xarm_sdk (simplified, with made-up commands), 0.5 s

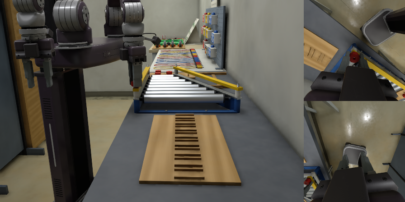R 101 -445 147, 0 0 -100, -92 -40 0, 40. L 304 -221 108, 0 0 -100, -65 76 0, 29. Base. Camera 674 -1123 325, -32 91 -28, 95 32 -3
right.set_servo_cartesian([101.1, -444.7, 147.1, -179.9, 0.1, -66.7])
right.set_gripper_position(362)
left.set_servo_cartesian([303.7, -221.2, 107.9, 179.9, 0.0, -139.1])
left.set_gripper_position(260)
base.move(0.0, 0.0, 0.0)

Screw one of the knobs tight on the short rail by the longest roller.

right.set_servo_cartesian([101.4, -444.8, 146.9, -179.9, 0.1, -66.7])
left.set_servo_cartesian([304.0, -220.7, 108.1, 179.9, 0.0, -201.9])
left.set_gripper_position(0)
base.move(0.1, -0.1, 0.0)
